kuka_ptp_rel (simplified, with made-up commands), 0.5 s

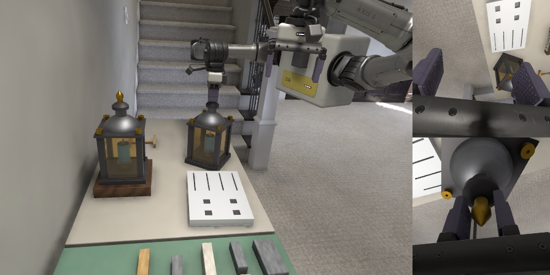R joints 88 26 -82 108 90 -97 106, 469 -56 291, 0 0 -100, -42 -91 0, 33. L joints 121 58 -96 92 107 -109 86, 498 383 483, 0 0 -100, 77 -64 0, 94. Torso joints 394. Base. Camera 950 861 603, -41 -81 -43, -90 42 7

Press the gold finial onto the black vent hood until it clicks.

R: PTP_REL {A1 2.23, A2 -0.21, A3 1.23, A4 -0.46, A5 2.54, A6 -1.52, A7 0.10}
L: PTP_REL {A1 -0.34, A2 0.27, A3 -0.12, A4 0.48, A5 -0.19, A6 0.45, A7 0.11}
SET_torso({t1 4.4})
